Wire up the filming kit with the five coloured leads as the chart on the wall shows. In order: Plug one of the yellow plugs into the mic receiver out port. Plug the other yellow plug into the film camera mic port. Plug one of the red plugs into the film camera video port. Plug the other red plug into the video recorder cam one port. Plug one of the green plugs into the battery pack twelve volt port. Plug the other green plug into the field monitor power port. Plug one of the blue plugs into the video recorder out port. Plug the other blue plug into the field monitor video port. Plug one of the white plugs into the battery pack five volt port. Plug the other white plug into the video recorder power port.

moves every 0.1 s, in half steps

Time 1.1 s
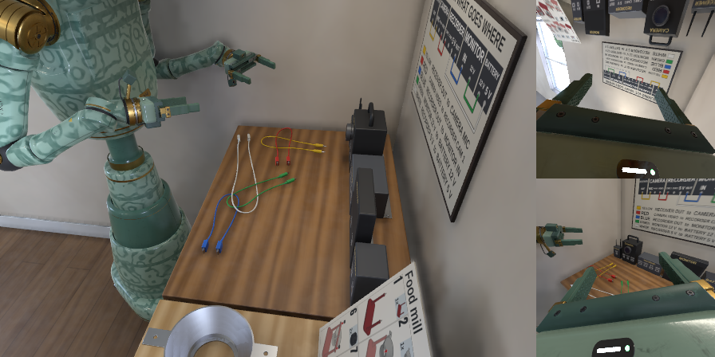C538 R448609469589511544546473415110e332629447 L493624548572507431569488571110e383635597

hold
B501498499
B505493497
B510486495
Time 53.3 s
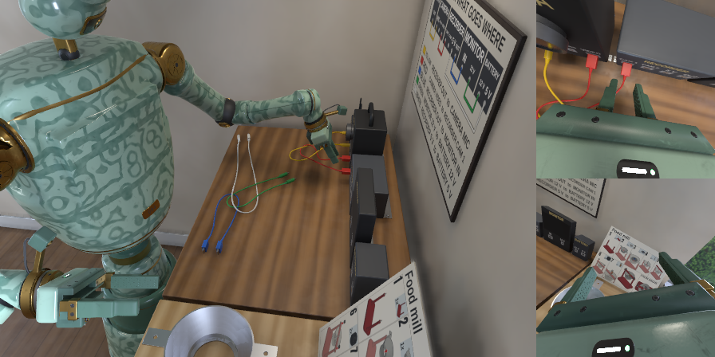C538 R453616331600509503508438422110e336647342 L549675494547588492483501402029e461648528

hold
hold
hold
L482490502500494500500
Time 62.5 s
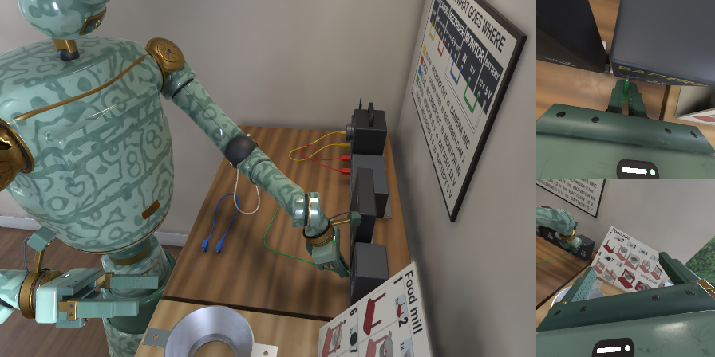C538 R452616331600509503508438422110e336647342 L541687392546588492482500402011e479641459

L520500498
L524500497
L522500499
hold
hold
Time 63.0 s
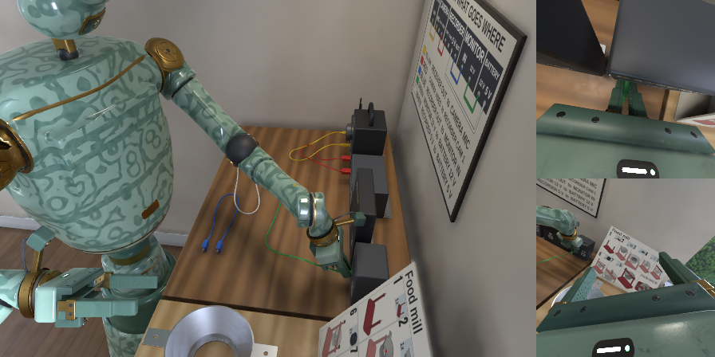C538 R452615332600509503508438422110e336647342 L543687392546589492482500402011e480639457

L506498501
L500498502
L496498502
L494498503
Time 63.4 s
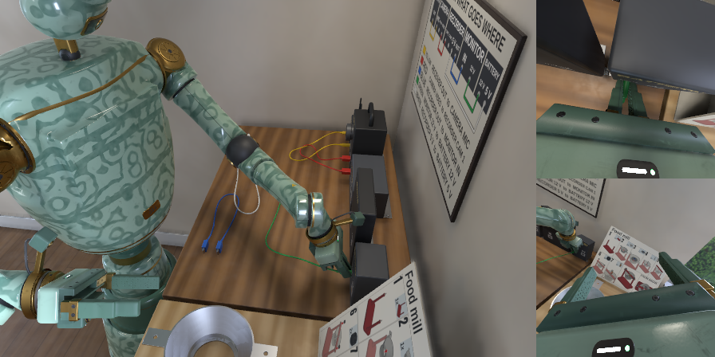C538 R453616331600509503508438422110e336647342 L543687392547588491482500402011e479641458

hold
hold
L496498502500498502510
L496498502500498502509
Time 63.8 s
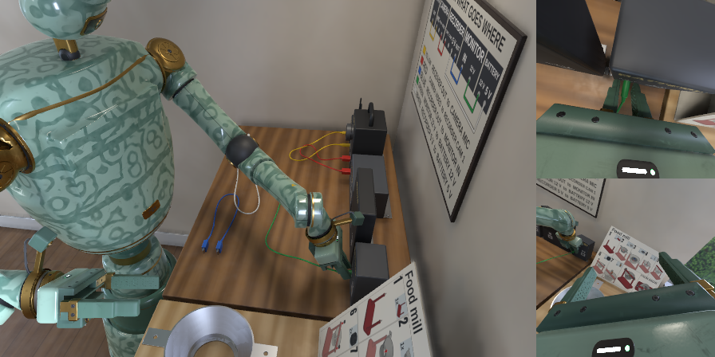C538 R453616331600509503508438422110e336647342 L543687392547588492482500402021e479641458

L496492500500500500500
L492486501
L486474504
L481464506
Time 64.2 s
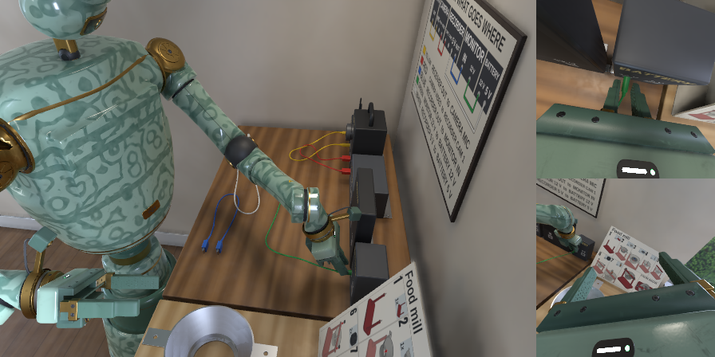C538 R453616331600509503508438422110e336647342 L540682392547588491482500402020e478642459

L472458505e495510507
L466458506
L466466506
L470476506
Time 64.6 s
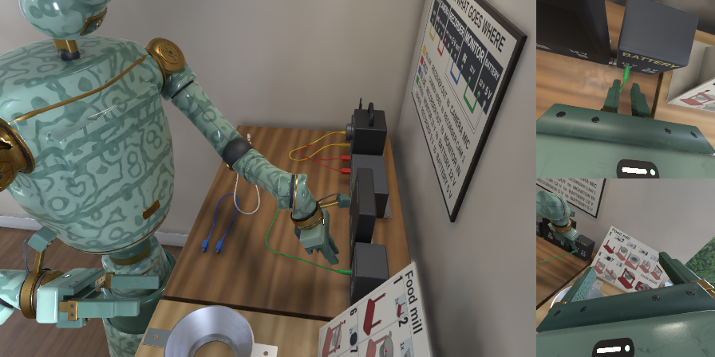C538 R453616331600509503508438422110e336647342 L534674394547588491482500402020e476645461

L480488504
hold
hold
hold
hold
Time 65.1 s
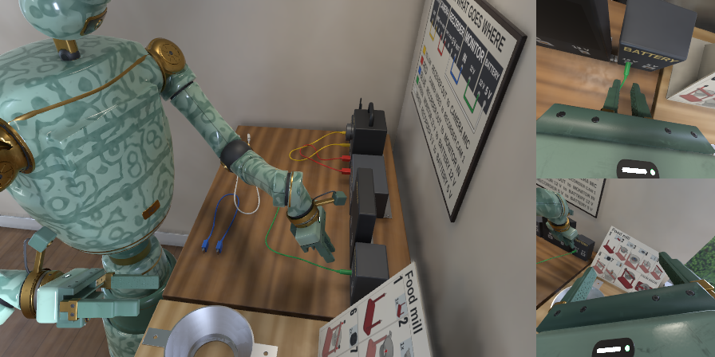C538 R453616331600509503508438422110e336647342 L532673394547588491482500402020e475646461

hold
L500500498
L498498498
L498498498
hold
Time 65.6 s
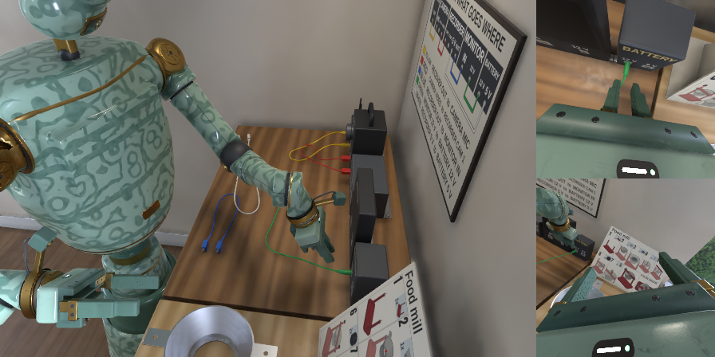C538 R453616331600509503508438422110e336647342 L532673394547588491482500402020e474646460

hold
hold
L482490516500492500500
L464482537500482500500
L456484566502470500500
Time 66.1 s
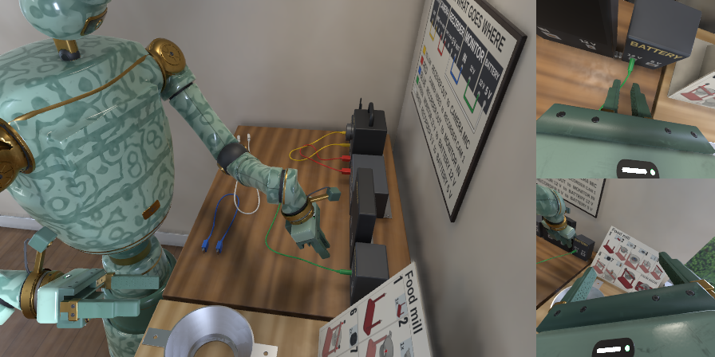C538 R453616331600509503508438422110e336647342 L528671397547588494488500401020e471649461

L455490592502458500503
L460496614502452500500e428546517
L465500625502448500500e428540519
L472504630502448500500
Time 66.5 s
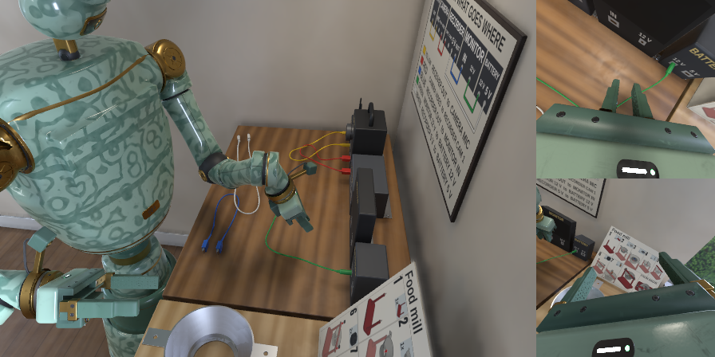C538 R453616331600509503508438422110e336647342 L520670420547588509521499402023e456659464

L476506632504448500500
L480508631504450500500
L482510631502450500503
L484512631502450500500
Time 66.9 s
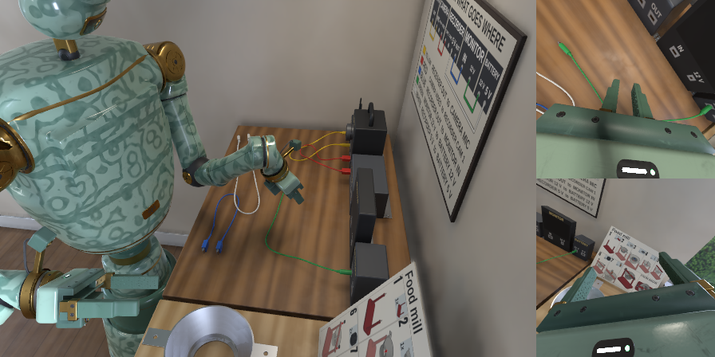C538 R453616331600509503508438422110e336647342 L515672447540588525555499416023e444663468

L486516633504448500500
L488522628504448500500
L487530623502446500500
L488542600502452500500e490508533
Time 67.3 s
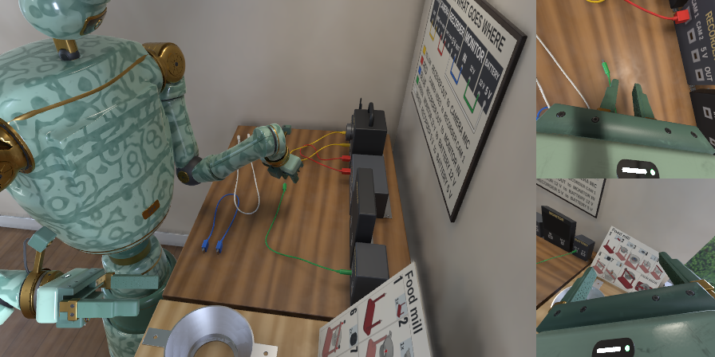C538 R453616331600509503508438422110e336647342 L513677475528588539582499443026e438665473

L489552576502462500500
L493544545502478500500
L496534521
L499518506
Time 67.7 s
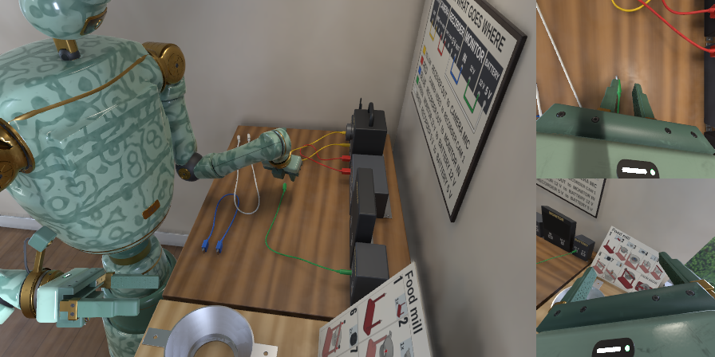C538 R453616331600509503508438422110e336647342 L512686486520587545591500459026e437667480

L498508502
L500502500
hold
hold
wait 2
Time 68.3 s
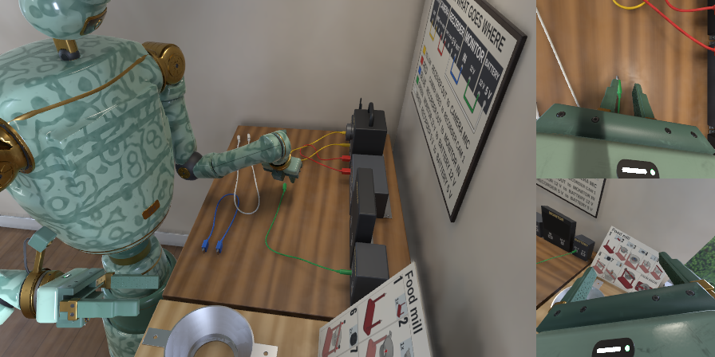C538 R453616331600509503508438422110e336647342 L512687486520587545591500459026e436667481

L496500502500488500500
L493502505500474500500
L490502503500468500500
L490502503500468500500e511494474
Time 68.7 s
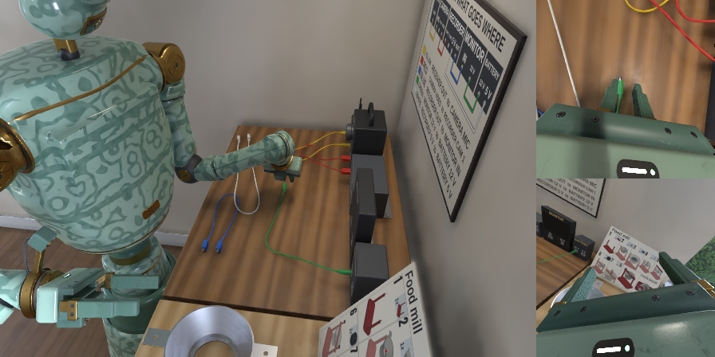C538 R453616331600509503508438422110e336647342 L510688486513587547596500473026e437666475

L491508505500474500500e509498491
L495516505500480500500e506500497
L496524502500488500500
L498530500500494500500
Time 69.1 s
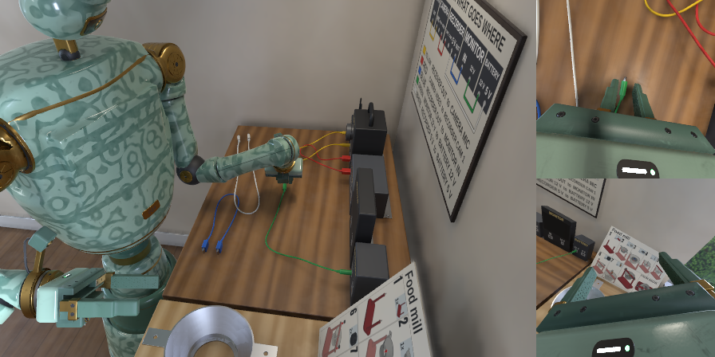C538 R453616331600509503508438422110e336647342 L509691487506587548599500489026e438666474

L498528500
L498522502
L500514502
L502508500500500500474
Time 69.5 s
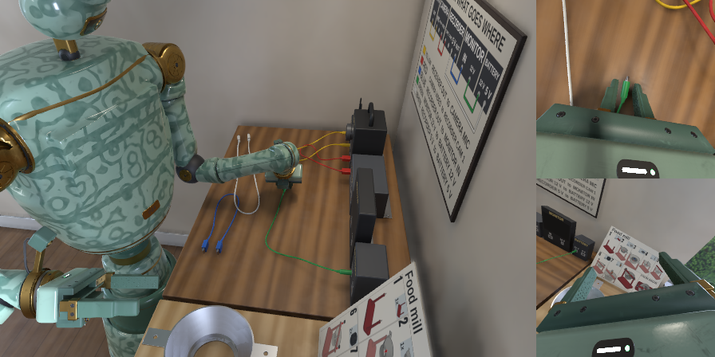C538 R453616331600509503508438422110e336647341 L509696487505587549599500490026e438666476

hold
hold
hold
L498502500
L498496500
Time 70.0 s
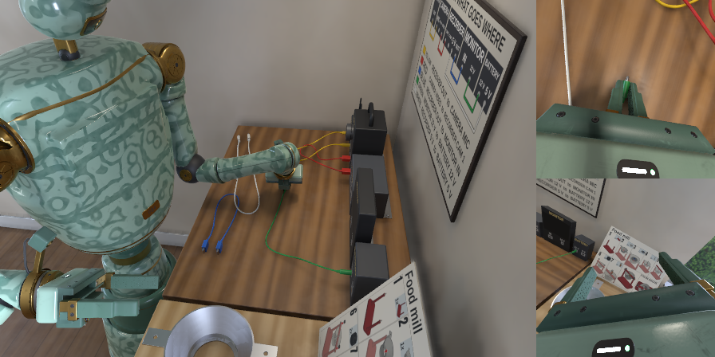C538 R453616331600509503508438422110e336647341 L509696487505587549599500490011e438666476

L498488500
L498478500
L500474500
L500482500
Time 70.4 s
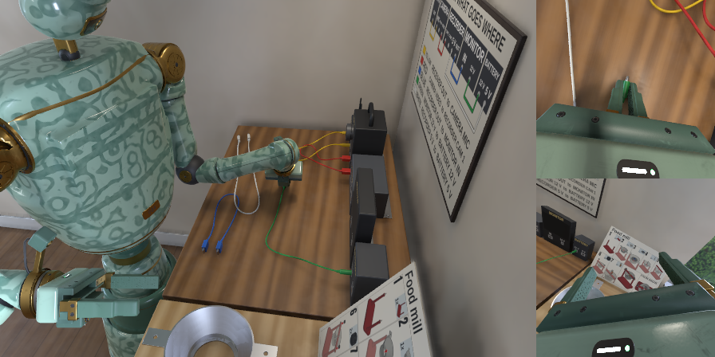C538 R453616331600509503508438422110e336647341 L509693487505587548599500490011e438666474

hold
hold
hold
L501478494500508500500e500500502
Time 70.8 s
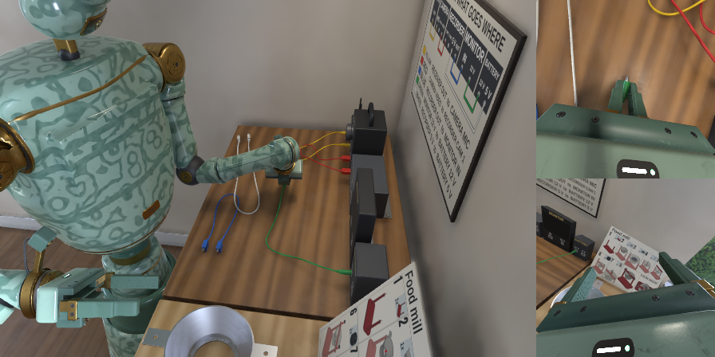C538 R453616331600509503508438422110e336647341 L509691487505587549599500489011e438666473

L502460484500518500500e502500502
L506458465500534500500e498500502
L507464445500548500500e494502503
L509474426498556500500
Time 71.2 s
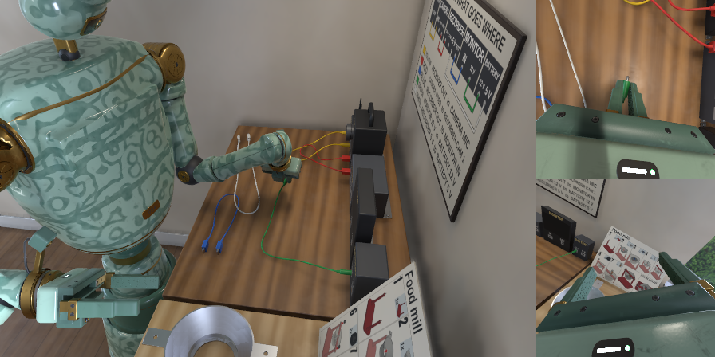C538 R453616331600509503508438422110e336647342 L510683477519587545592500461011e438666474

L512484414498562502500
L515490406498564502500
L518494399498564500500
L523498394498564500500e537496526
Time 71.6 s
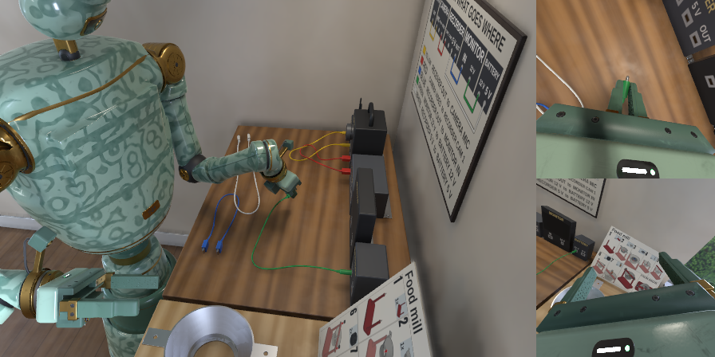C538 R453616331600509503508438422110e336647341 L513681456537587531564501423011e440666476

L527502394498564500500e554492526
L533504393498564502500e565486522
L539506392496562502500e577478519
L547508393496562500500
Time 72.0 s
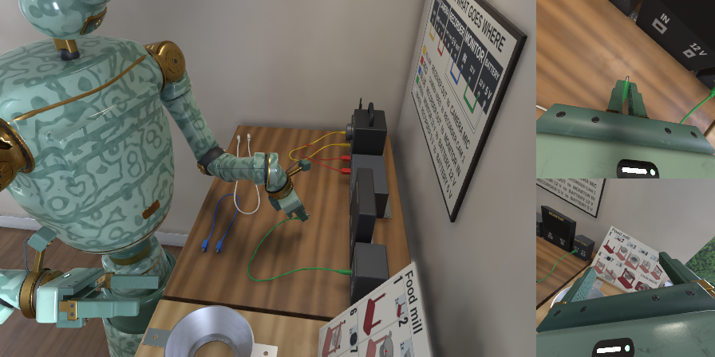C538 R453616331600509503508438422110e336647342 L521682433546588511521501402011e454663480

L556512398496562500500
L560516416496554502500
L559518436496544500500
L546516462496526500500
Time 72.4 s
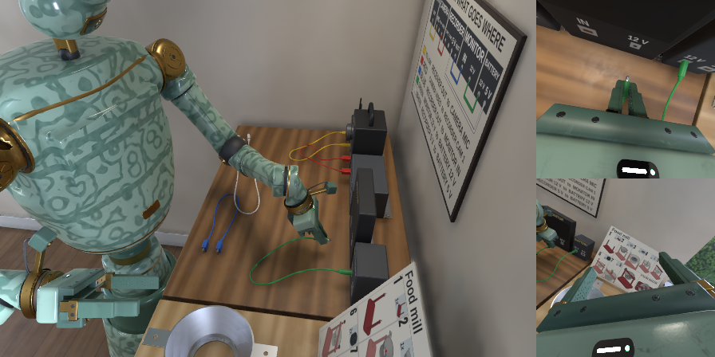C538 R453616331600509503508438422110e336647342 L533686417546588494485501401011e470655481

L530510484498510500500
L515506494
L510502497
L504500500
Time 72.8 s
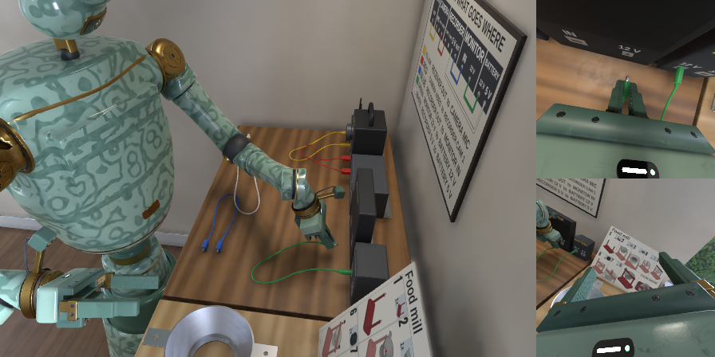C538 R453616331600509503508438422110e336647342 L536687415546588493483501401011e473652480

hold
hold
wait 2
L514498502
L529496505
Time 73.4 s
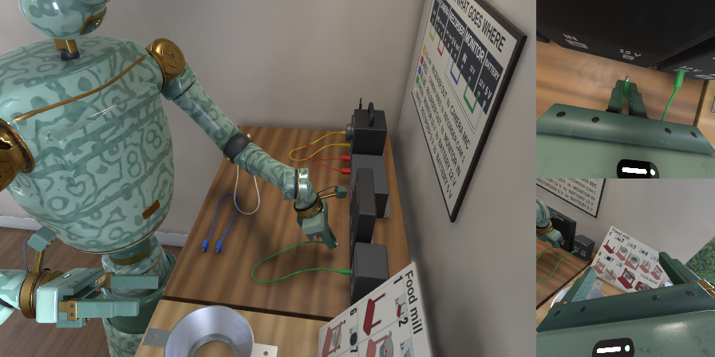C538 R453616331600509503508438422110e336647342 L538687415546588493483501401011e474652480

L531496504498502500500e521484505
L525496505e519486506
L519496504
L512498499
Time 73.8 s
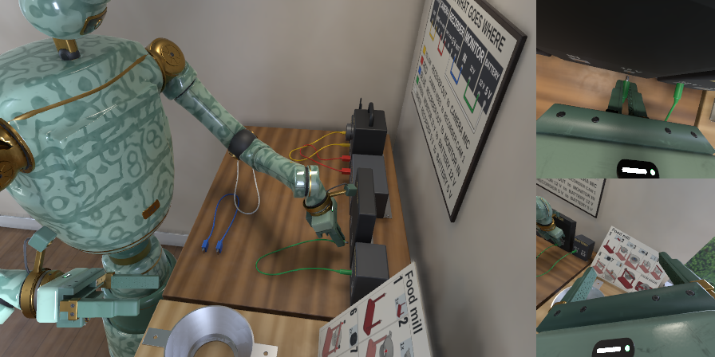C538 R453616331600509503508438422110e336647342 L543687416546588492482500402011e478649480

L508500497
L506500499
L506498499
L508498499
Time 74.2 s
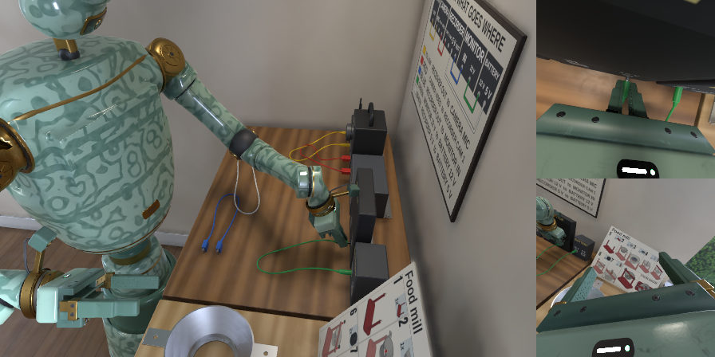C538 R453616331600509503508438422110e336647342 L545687416546589492482500402011e478648479

L510498499
L514498498
L520498498
L524498497
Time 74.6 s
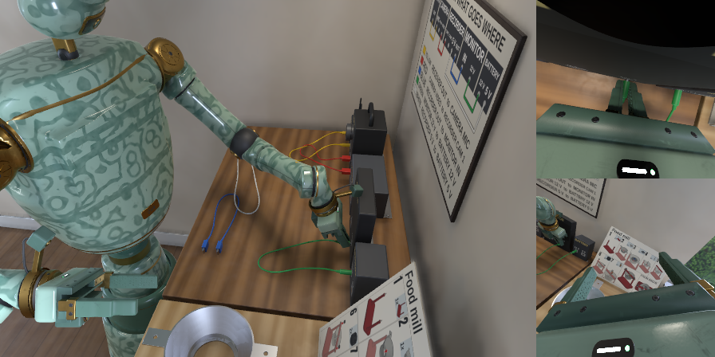C538 R452615332600509503508438422110e336647342 L547687415545589492482500402011e480647478

L522498497
hold
hold
L506498499
L498498500
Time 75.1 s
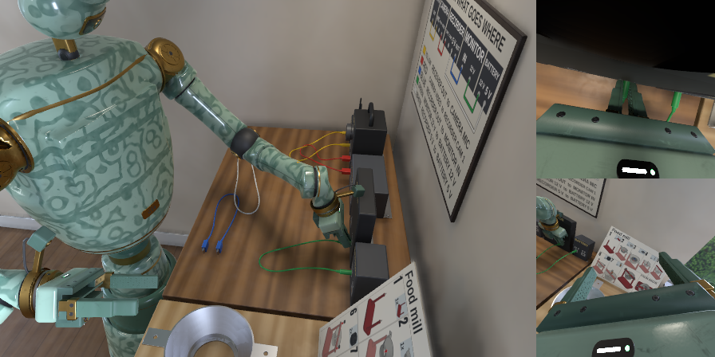C538 R453616331600509503508438422110e336647342 L547687415545589492482500402011e480647478

L496498500
L494498501
hold
hold
L496498500500500500510
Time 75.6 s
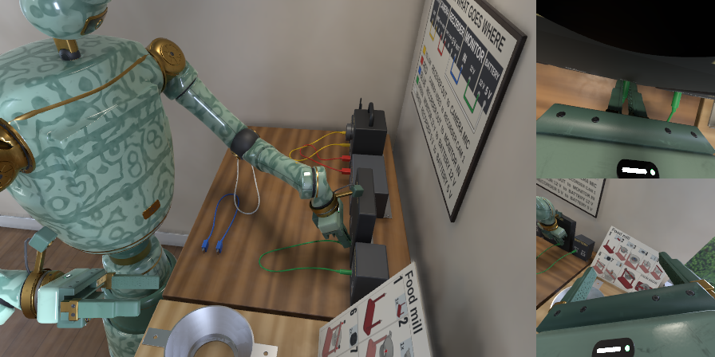C538 R453616331600509503508438422110e336647342 L547687415546588492482500402011e479647478

L496498500500500500509
L494492501
L492484503
L486474504
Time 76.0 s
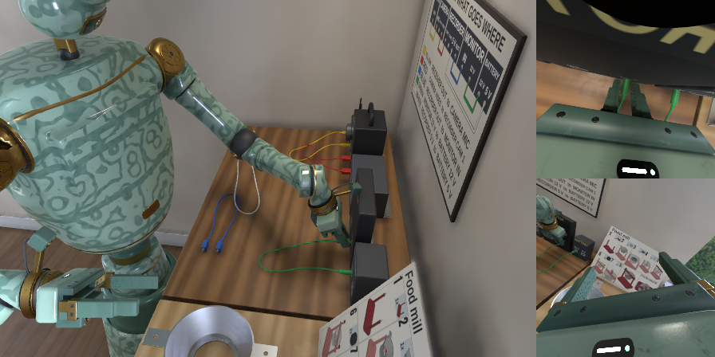C538 R453616331600509503508438422110e336647342 L546685415546588492482500402020e479648479

L480464504
L472458505
L466458506
L466466506
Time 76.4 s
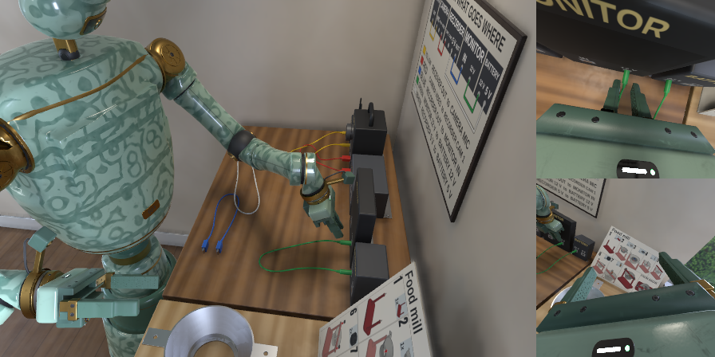C538 R453616331600509503508438422110e336647342 L540677416546588491482500402020e477650479

L470476506e490508503
L482488504
hold
hold
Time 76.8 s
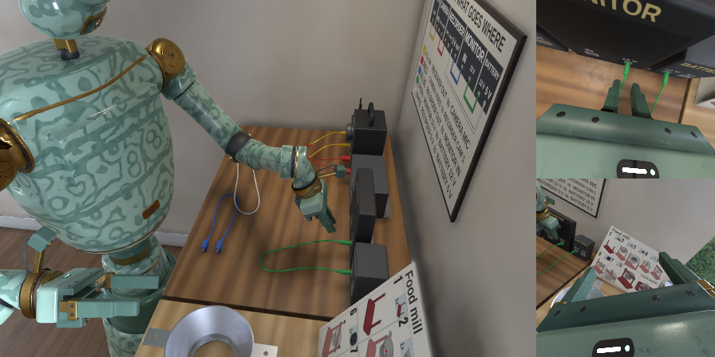C538 R453616331600509503508438422110e336647342 L536674417546588491482500402020e475651480

hold
L498498500
R498488500e498488496 L498488500e484500484
R498472500e497472494 L500472500e468490470
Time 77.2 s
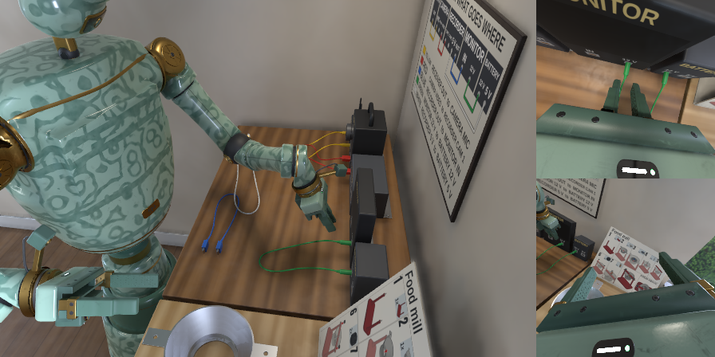C538 R453614331600509503508438422110e336646341 L536672417546588492482500402020e474651478

R498458500e499460494 L498458500e461476462
R498448502e501454494 L498448500e458468457
R498446502e501454492 L498448502e460464457
R500452500e499456494 L498454500e465462464
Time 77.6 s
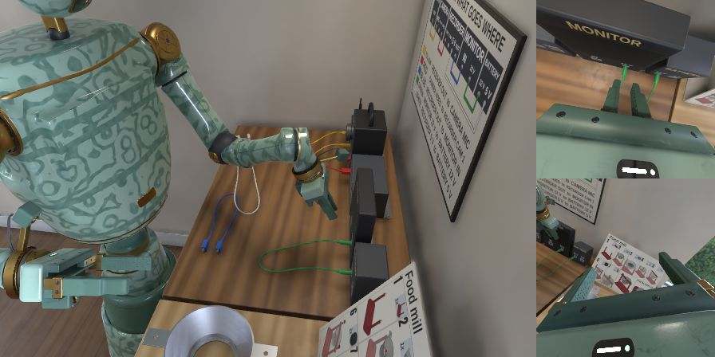C538 R452603331600509503508438422110e336637340 L536661417546588491482500402020e466645469

R500462500e500458498 L498462500e470462469
R500464502e498460500 L500464500e470460467
R500468500e496460502 L500470500e466460466
R500482500e495470505 L498484500e466468466
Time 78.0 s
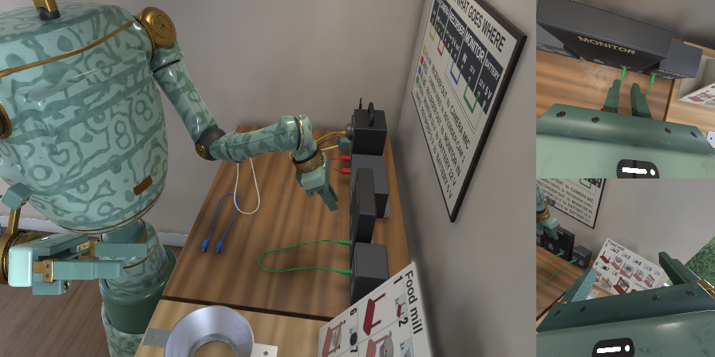C538 R453596331600509503508438422110e336628339 L536654417546588491482500402020e459636462

R500496500 L498496500e477486475
Le490498487
hold
L500498502500500500500
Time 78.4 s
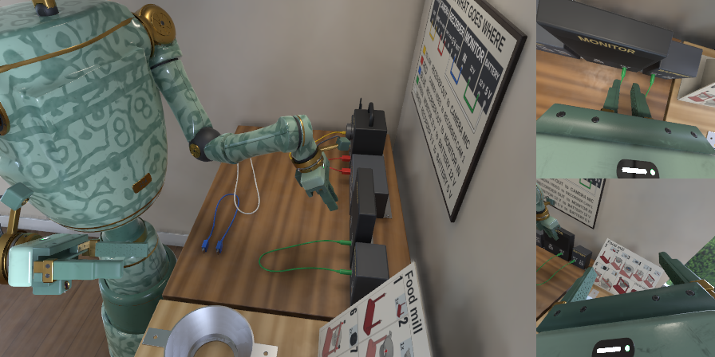C538 R453596331600509503508438422110e335626340 L536654417546588492482500402020e455634459

hold
L488494503502504500500
L468490504504512500500
L444494505508526497500
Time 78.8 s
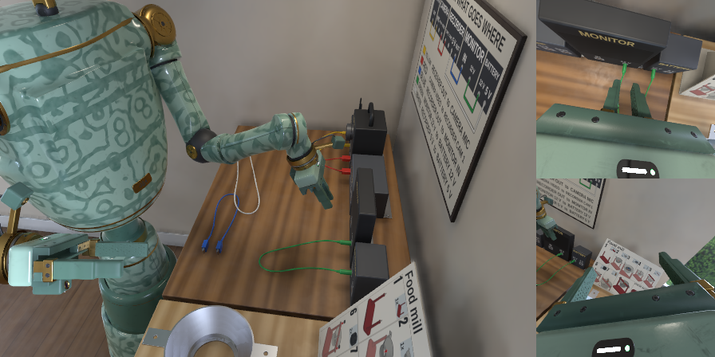C538 R453596331600509503508438422110e335626340 L531653418546588490476502403020e453635459

L424504507513540494504
L411516511517550492500
L401524510517556492500e442538572
L396532509517558490500e447534589
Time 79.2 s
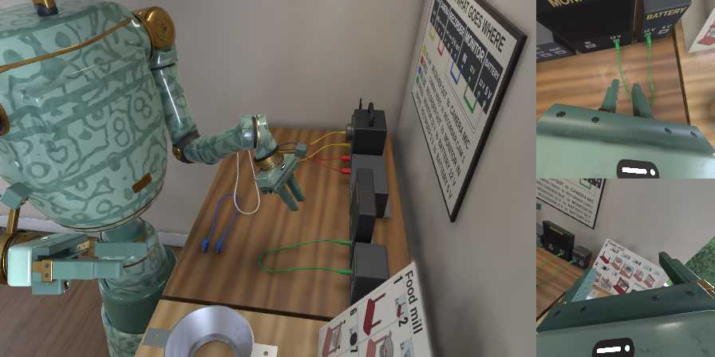C538 R453596331600509503508438422110e335626340 L511656420547587483443515420024e441643470

L396536509517560488504e452528603
L396540507514560486500e464518613
L396544505512560484500
L398546505510558485500
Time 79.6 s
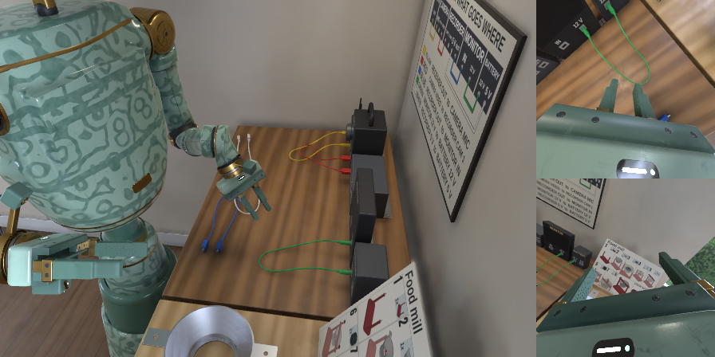C538 R453596331600509503508438422110e335626340 L489665421547583471417531454028e433647493

L400546504508558483500
L403550502504560483500
L408552503502560484500
L418552504502556484500
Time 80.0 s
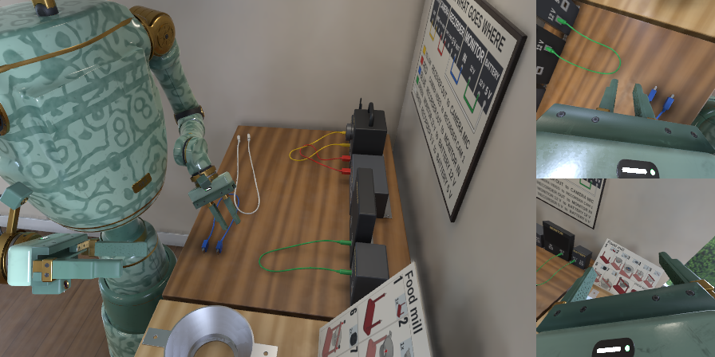C538 R453596331600509503508438422110e335626340 L469676422542579455410544493028e434643515

L432550502500548484500
L454544502499534490500
L476532501500518496500
L490522501
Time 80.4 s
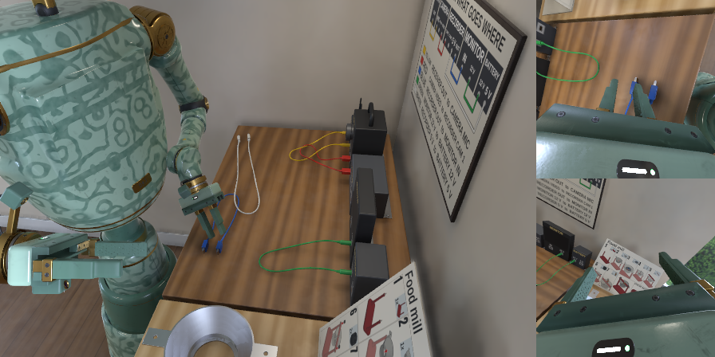C538 R453596331600509503508438422110e335626340 L460684422537576447414550511028e437639524

L496512500500502500500
hold
hold
hold
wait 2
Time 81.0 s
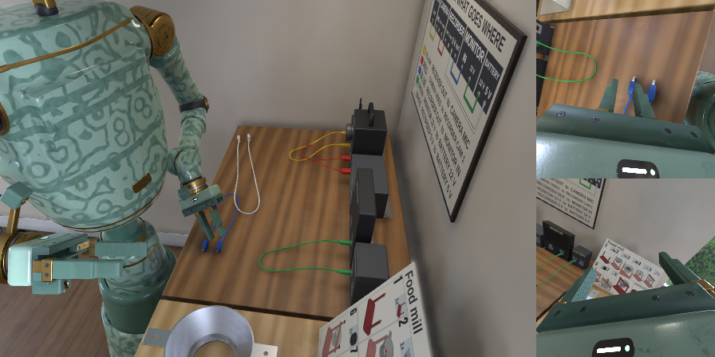C538 R453596331600509503508438422110e335626340 L460685422537576447414550511028e437639524

L498514500500502500495
L496528499
L496530499
L494522499
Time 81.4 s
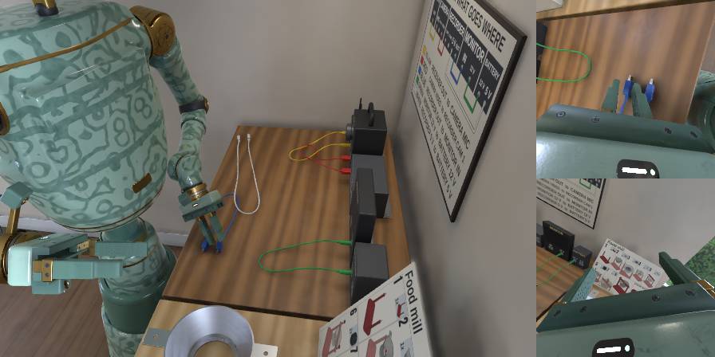C538 R453596331600509503508438422110e335626340 L459690422537576446414550512023e437639523

L488514501
L482508502
L490508501
L498510500e506500499
